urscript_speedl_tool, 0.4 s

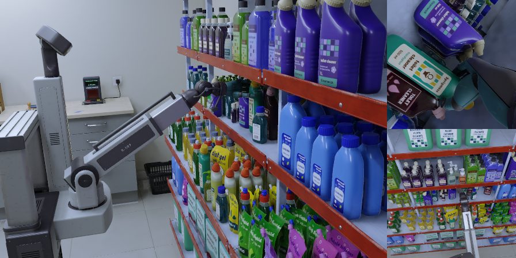R 258 325 1679, 92 9 -39, 38 5 92, 59, tips 15 8 123, 21 83 123, 4 81 123, -12 80 119, -28 76 107. Base. Camera 832, -1 27 96, 100 4 0

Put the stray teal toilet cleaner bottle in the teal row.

speedl(in_tool([-0.009, 0.121, 0.079, -0.02, 0.00, -0.01]), a=5)
rq_move(133)
set_thumb([0.000, 0.000, 0.000])
set_index([0.000, 0.000, 0.000])
set_middle([0.000, 0.000, 0.000])
set_ring([0.000, 0.000, 0.000])
set_little([0.000, 0.000, 0.000])
set_base([0.000, 0.000, 0.000])
